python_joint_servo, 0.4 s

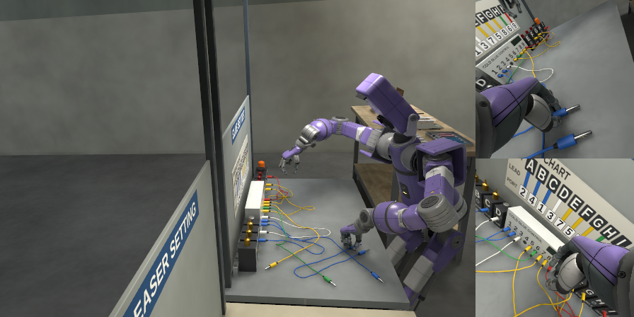R joints 138 86 -107 125 65 -70 54, 457 -349 223, 1 0 -100, 98 -18 1, 26, tips 15 27 124, 24 68 126, 6 67 125, -10 40 66. L joints 105 55 -118 128 51 -30 20, 335 77 14, -5 -2 -100, -36 93 0, 9, tips 15 -35 124, 24 -59 125, 6 -59 124, -10 -40 63. Torso joints 441. Base. Camera 1073 1313 899, -19 -93 -32, -97 22 -5
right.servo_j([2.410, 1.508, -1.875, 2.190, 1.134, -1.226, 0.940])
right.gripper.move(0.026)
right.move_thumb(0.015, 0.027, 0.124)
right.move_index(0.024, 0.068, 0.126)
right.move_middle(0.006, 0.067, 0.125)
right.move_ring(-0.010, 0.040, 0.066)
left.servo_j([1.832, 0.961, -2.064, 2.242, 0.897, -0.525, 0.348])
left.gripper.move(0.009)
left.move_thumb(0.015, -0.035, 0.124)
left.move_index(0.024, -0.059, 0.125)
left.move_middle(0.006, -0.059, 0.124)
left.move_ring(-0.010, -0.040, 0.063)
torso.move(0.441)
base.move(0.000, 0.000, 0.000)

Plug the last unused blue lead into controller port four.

right.servo_j([2.405, 1.508, -1.880, 2.189, 1.129, -1.221, 0.942])
right.gripper.move(0.025)
right.move_thumb(0.014, 0.027, 0.124)
right.move_index(0.024, 0.067, 0.125)
left.servo_j([1.898, 0.970, -2.084, 2.277, 0.943, -0.539, 0.349])
left.gripper.move(0.000)
left.move_thumb(0.016, -0.047, 0.120)
left.move_index(0.023, -0.053, 0.123)
left.move_middle(0.006, -0.053, 0.123)
left.move_ring(-0.010, -0.040, 0.059)
torso.move(0.443)
